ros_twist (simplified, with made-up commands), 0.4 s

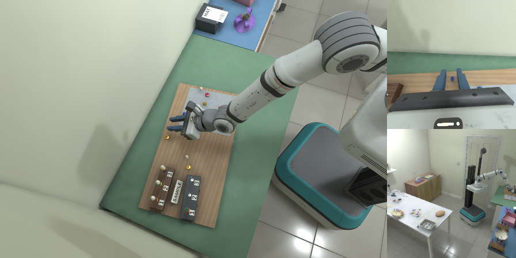R 619 524 60, 73 43 -54, 50 -86 0, 25. Camera 275 721 900, 30 -26 -92, -73 -68 -5

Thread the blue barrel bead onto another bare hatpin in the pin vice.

twist: {linear: {x: 0.012, y: 0.009, z: -0.065}, angular: {x: 0.00, y: 0.00, z: 0.00}}
gripper: {position: 0.000}
